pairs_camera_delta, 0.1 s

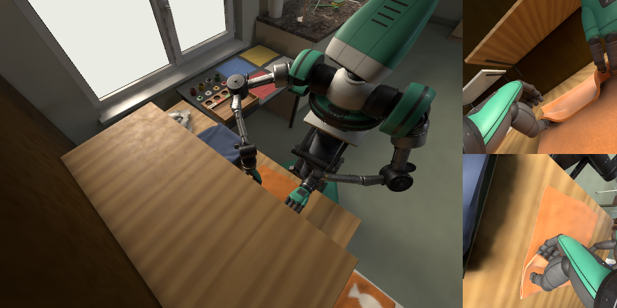R 63 164 998, -42 85 32, 80 18 58, 38, tips 15 21 124, 21 73 126, 4 73 125, -13 73 122, -28 74 110. L 227 256 912, -47 85 25, 50 2 87, 38, tips 15 -20 124, 21 -74 125, 4 -73 125, -13 -72 122, -28 -73 109. Base. Camera 949, -6 -58 -81

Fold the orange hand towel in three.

R: position x=+0 y=-2 z=-3 grip=-1 thumb thumb_x=+0 thumb_y=+1 thumb_z=+0 index index_x=+0 index_y=+0 index_z=-1 middle middle_x=+0 middle_y=-1 middle_z=+0 ring ring_x=+0 ring_y=+0 ring_z=+0 little little_x=+0 little_y=+1 little_z=-1 | L: position x=-2 y=+0 z=-4 rotation rx=+0.1 ry=+0.0 rz=+0.0 grip=+1 thumb thumb_x=+0 thumb_y=+0 thumb_z=+1 index index_x=+0 index_y=+1 index_z=+0 middle middle_x=-1 middle_y=-1 middle_z=+0 ring ring_x=+0 ring_y=+0 ring_z=+0 little little_x=+0 little_y=-2 little_z=+0
